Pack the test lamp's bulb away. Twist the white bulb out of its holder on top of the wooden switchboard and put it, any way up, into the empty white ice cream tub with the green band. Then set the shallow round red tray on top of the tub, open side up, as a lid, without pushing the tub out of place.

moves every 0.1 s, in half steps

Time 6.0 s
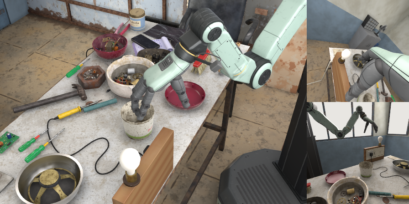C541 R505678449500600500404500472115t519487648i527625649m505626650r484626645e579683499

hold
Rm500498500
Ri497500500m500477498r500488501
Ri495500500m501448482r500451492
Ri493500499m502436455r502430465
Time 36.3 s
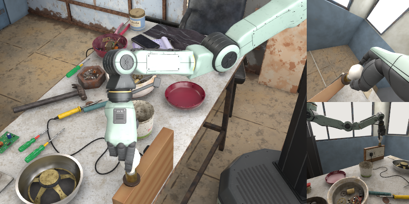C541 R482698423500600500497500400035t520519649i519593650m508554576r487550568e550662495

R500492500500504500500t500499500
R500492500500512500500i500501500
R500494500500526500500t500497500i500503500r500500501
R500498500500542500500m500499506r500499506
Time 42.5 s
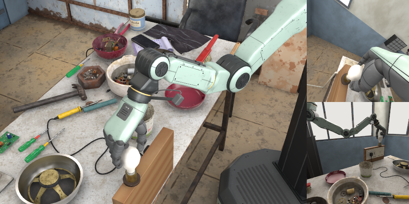C541 R482697423501600499426500433040t519515649i519596650m508553588r487549579e562681491

R502500500502582502500
R502500500502582500500
R500500498502582500500
R500500498502578502500
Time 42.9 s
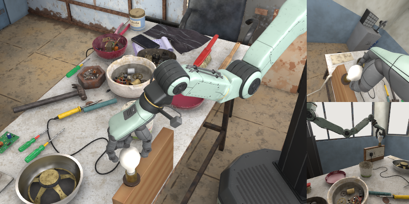C541 R482697423501600499401501490040t519515649i519596650m508553590r487548579e567679482

R500500500504572502500
R502498500504566500500
R500500500502560500500
R500504498502548500500
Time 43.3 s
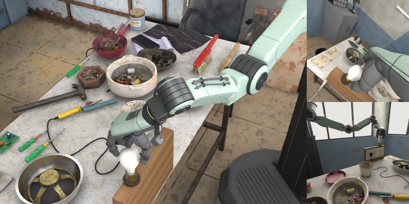C541 R482697423500600499408500540040t519515649i519596650m508553590r487548579e568667474

R500506500502532500500
hold
hold
R502498500500500500500
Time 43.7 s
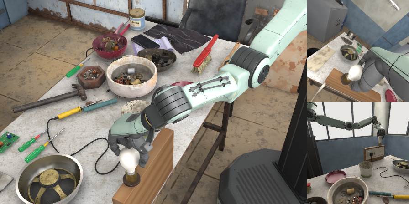C541 R482697423500600500415500553040t519515649i519596650m508553590r487548579e567660471

hold
R500500500
R500502500t500503500i500497500
R500506502t500505500i500495500
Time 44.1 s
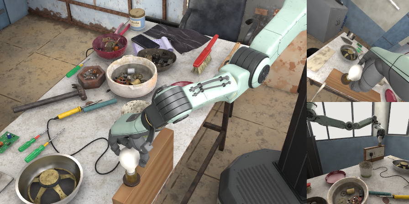C541 R482697423500600500415500553040t519515649i519596650m508553590r487548579e567660471

R500506502500498500500i500495500
R500504500500496500500t500504500i500499500
R500502500500490500500t500499500i500499500
R500502500500478500500t501506499i501492499m500500499r500500499
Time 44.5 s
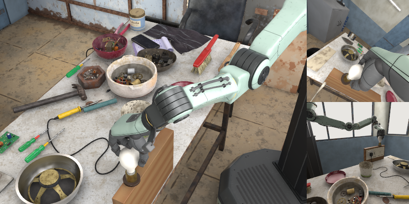C541 R482698423500600500413500550035t519519649i519594650m508553589r487548579e568662472

R500502500500464500500t501513498i502485498m500500496r500500497
R500502500500448500500t501519497i502480496r500500496
R500500500498438500500m500500496
R500500500498432500500t501519497i502480496m500500496r500500497
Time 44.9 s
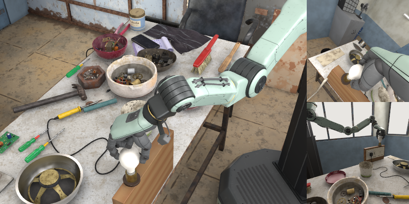C541 R482698423500600500402500521032t519521648i519591650m508553586r487548576e569675478

R500500500500424500500m500500496r500500497
R500500500500420500500i503480497m500500496r500500497
R500500500498420498500m500500496r500501497
R500500500498418498500t502519497r500501497
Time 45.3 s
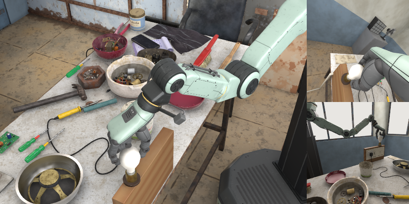C541 R482698423500600501407500464032t519521648i519591650m508553581r487548573e566682487

R500500500498418500500m500500497r500501497
R500500500498420500500
R500500500500422498500m500501498r500501498
R500500500500430498500
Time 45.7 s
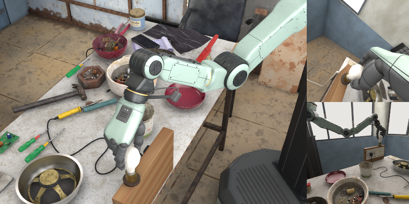C541 R482698423499600501445500417032t519521648i519591650m508553577r487550569e558677493

R500500502498440498500
R500500502498446498500r499502499
R500500500500450498500
R502500500500466498500
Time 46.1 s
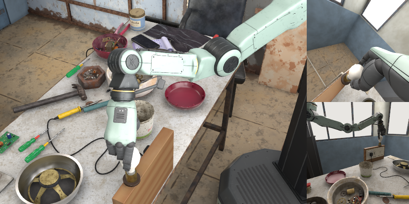C541 R482698423500600500492500400033t519521649i519591650m508554576r486552568e551664495

hold
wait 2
R500500502t501512498i501488498
R500498502t500502500i500498500
R500496500t500499500i500501500
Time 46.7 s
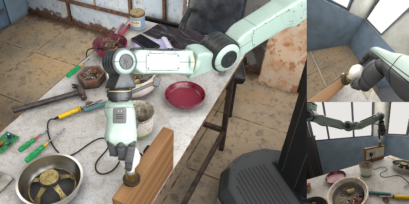C541 R482698423500600500498500400033t519521648i519591650m508554576r486552567e550661495

R500494500
R500492500500510502500t500499500
R500492500500522502500t500499500i500501500
R500496500500538500500t500496500i500504500
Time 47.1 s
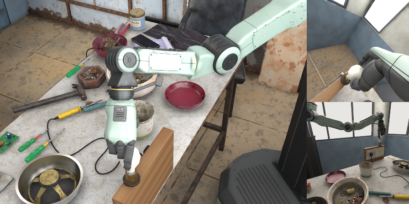C541 R482696423500600500489500401035t519519649i519592650m508554576r486552567e551665495

R500500500500552500500m500499505r500498505
R502502500500558500500t501497500m500500507r500499506
R502500500500564500500m500500507r500499506
R500500500500572500500m500500507r501499506
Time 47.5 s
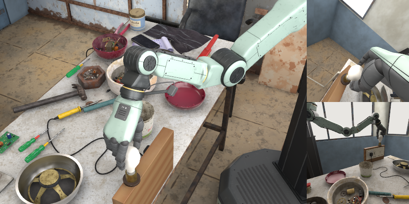C541 R482696423500600500454500411040t519516649i519596650m508553582r486551572e558677493

R500500498500578500500m500499506r501498505
R500500498502580500500r501498505
R502500500502580502500m500500502r500499503
R502500500502582502500m500500501
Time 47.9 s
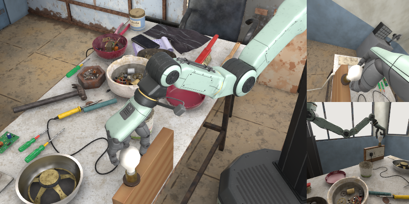C541 R482696423500600499409500459040t520515649i519596650m508552589r487548579e565682487

R500500498502582500500
R500500498502578500500
R500500500504572502500
R500500500504566500500
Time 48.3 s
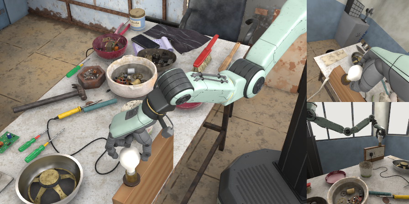C541 R482696423500600499402500518040t520515649i519596650m508552589r487548580e568674478

R502500500502560500500
R502504500502548500500
R500504500502532500500
R500502500
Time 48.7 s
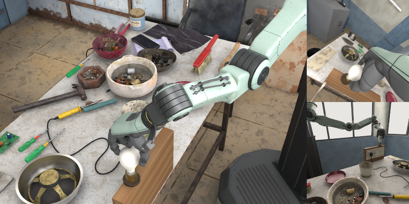C541 R482697423500600500414500552040t520515649i519596650m508552589r487548580e567661472

R500500500500504500500
hold
hold
R500504500500498500500t500503500i501497500
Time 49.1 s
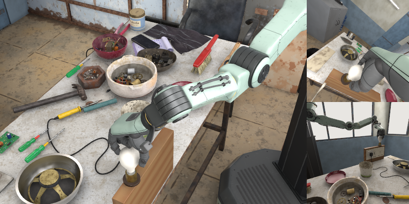C541 R482697423500600500415500553040t520515649i519596650m508552589r487548580e567660471

R500506500t500505500i501495500
R500504500500496500500
R500502500500492500500t500504500i499500500
R500502500500484500500i500496500
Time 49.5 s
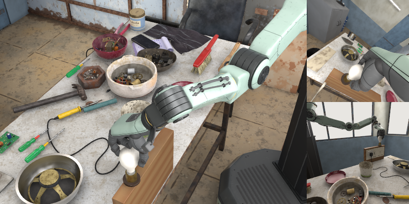C541 R482698423500600500414500551036t520518649i520594650m508552589r487548580e568662472

R500502500500472500500t500510499i501489499m500500497r500500497
R500502500500454500500t501517497i503481497m500500496r500500496
R500502502500442500500t501518497i503480497
R500500502500434500500t501519497i502479496m500500496r500500496
